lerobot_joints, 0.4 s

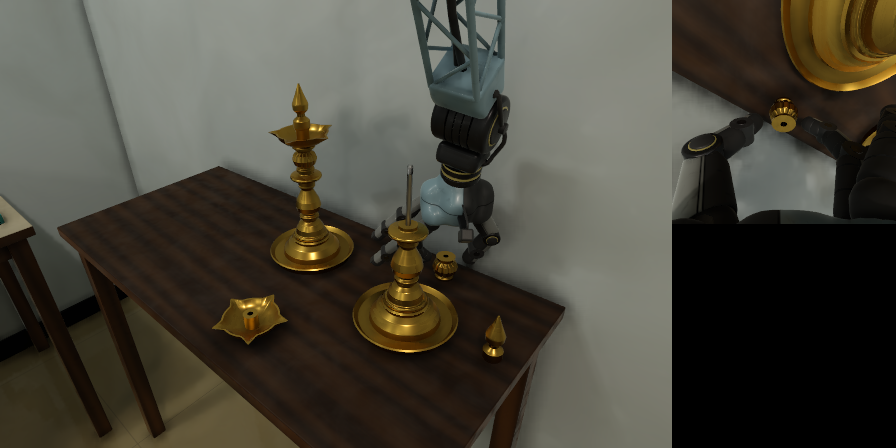R joints 20 74 29 83 -37 25 -123, 830 55 55, 13 21 -97, -82 57 2, 52, tips 0 -41 175, 30 123 159, 0 35 177, -30 123 159. Torso joints 697. Camera 346 -462 522, 40 77 -50, 88 -48 -4
{"j1.pos": 19.6, "j2.pos": 74.4, "j3.pos": 29.4, "j4.pos": 82.8, "j5.pos": -37.4, "j6.pos": 24.7, "j7.pos": -123.4, "grip.pos": 34, "thumb_x.pos": 0.0, "thumb_y.pos": -41.0, "thumb_z.pos": 175.4, "index_x.pos": 30.3, "index_y.pos": 122.7, "index_z.pos": 158.7, "middle_x.pos": 0.0, "middle_y.pos": 34.7, "middle_z.pos": 177.2, "ring_x.pos": -30.3, "ring_y.pos": 122.7, "ring_z.pos": 158.5, "t1.pos": 697.4}

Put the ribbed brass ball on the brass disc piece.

{"j1.pos": 18.4, "j2.pos": 76.3, "j3.pos": 28.2, "j4.pos": 81.1, "j5.pos": -37.8, "j6.pos": 23.9, "j7.pos": -122.6, "grip.pos": 37, "thumb_x.pos": 0.0, "thumb_y.pos": -41.0, "thumb_z.pos": 176.3, "index_x.pos": 30.3, "index_y.pos": 125.2, "index_z.pos": 156.9, "middle_x.pos": 0.0, "middle_y.pos": 38.5, "middle_z.pos": 178.2, "ring_x.pos": -30.3, "ring_y.pos": 124.7, "ring_z.pos": 157.2, "t1.pos": 697.4}
